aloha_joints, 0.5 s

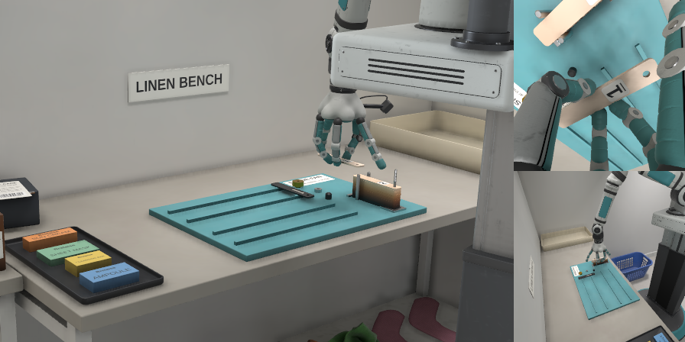R joints 37 55 104 1 21 -115, 455 -296 124, 0 1 -100, 23 97 1, 22, tips 0 -20 146, 98 -32 142, 11 16 146, -11 15 146, -90 -29 145. Torso joints 860. Camera -512 1264 596, 59 -77 -27, -79 -61 3
[0.647, 0.955, 1.817, 0.013, 0.373, -1.999, 0.14, 0.000, -0.020, 0.146, 0.098, -0.032, 0.142, 0.011, 0.016, 0.146, -0.011, 0.015, 0.146, -0.090, -0.029, 0.145, 0.860]

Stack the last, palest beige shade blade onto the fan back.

[0.823, 0.991, 1.767, -0.005, 0.388, -2.158, 0.05, 0.000, -0.010, 0.141, 0.100, -0.032, 0.139, 0.009, 0.009, 0.143, -0.008, 0.006, 0.142, -0.090, -0.029, 0.145, 0.860]
